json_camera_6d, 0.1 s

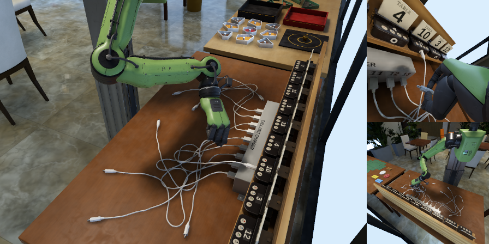R 94 65 864, -14 88 45, 34 47 -82, 0, tips 17 36 105, 19 55 107, 6 45 63, -10 43 56. Base. Camera 1536, 1 -76 -65
{"arm": {"position": [0.094, 0.065, 0.864], "rotation": [0.932, -0.040, 0.359, 0.335, 0.468, -0.818], "gripper": 0.000, "thumb": [0.017, 0.036, 0.105], "index": [0.019, 0.055, 0.107], "middle": [0.006, 0.045, 0.063], "ring": [-0.010, 0.043, 0.056]}, "base": [0.000, 0.000, 0.000]}

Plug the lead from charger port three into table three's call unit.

{"arm": {"position": [0.089, 0.081, 0.836], "rotation": [0.972, 0.055, 0.229, 0.182, 0.445, -0.877], "gripper": 0.000, "thumb": [0.019, 0.053, 0.096], "index": [0.022, 0.040, 0.097], "middle": [0.006, 0.045, 0.063], "ring": [-0.010, 0.042, 0.057]}, "base": [0.000, 0.000, 0.000]}
